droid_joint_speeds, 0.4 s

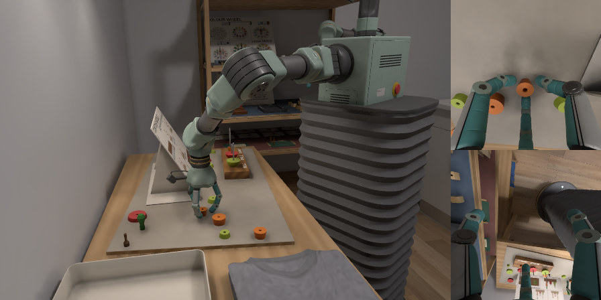R joints 110 59 -87 131 -111 121 82, 349 -260 1137, 0 0 -100, -64 77 0, 142, tips 0 -82 147, 71 41 147, -71 41 147. L joints 76 103 -118 108 -117 57 -3, 191 580 830, 0 0 -100, 100 7 0, 38, tips 0 27 146, 23 -14 147, -24 -13 147. Torso joints 428. Base. Camera -546 1075 1306, 74 -60 -30, -63 -77 -3

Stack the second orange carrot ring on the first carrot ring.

[0.00, 0.00, 0.00, 0.00, 0.00, 0.00, 0.00, 0.00, 0.000, 0.000, 0.000, 0.000, 0.000, 0.000, 0.000, 0.000, 0.000, 0.00, 0.00, 0.00, 0.00, 0.00, 0.00, 0.00, 0.83, 0.000, -0.017, 0.000, -0.019, 0.011, 0.000, 0.017, 0.010, 0.000, 0.000, 0.000, 0.000, 0.000]
